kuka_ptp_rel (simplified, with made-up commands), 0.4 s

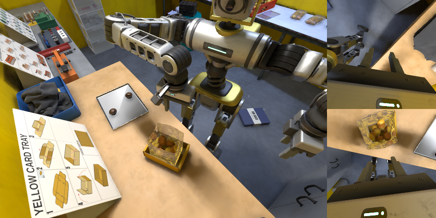R joints 108 18 -90 100 -72 92 73, 380 -10 239, 0 0 -100, 18 -98 0, 52. L joints 137 89 -119 132 -78 103 -37, 287 341 212, 0 0 -100, 99 16 0, 44. Torso joints 490. Base. Camera 669 180 689, -47 -40 -79, -60 80 -4

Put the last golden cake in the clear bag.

END
